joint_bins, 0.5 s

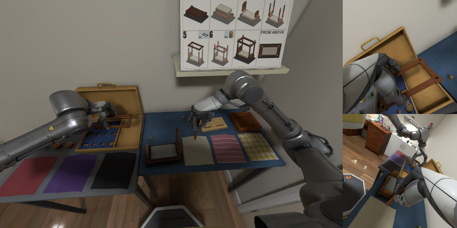R joints 36 50 -17 135 97 -87 -12, 453 -147 225, -7 6 -100, 3 100 6, 3, tips 17 40 134, 26 59 136, 6 60 135, -11 47 60. L joints 30 66 -33 136 43 -80 66, 561 276 183, 0 -11 -99, -100 1 0, 82, tips 10 0 134, 25 -98 136, 7 -99 135, -11 -98 131. Torso joints 712. Base. Head -4 45. Camera 136 -6 633, 70 -5 -71, -7 -100 0

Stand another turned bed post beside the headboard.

153 94 93 130 98 129 158 0 128 128 128 128 128 128 128 128 128 128 128 128 128 128 128 128 129 128 128 164 128 128 128 128 128 128 127 129 129 128 128 128 127 128 128 128 128 128
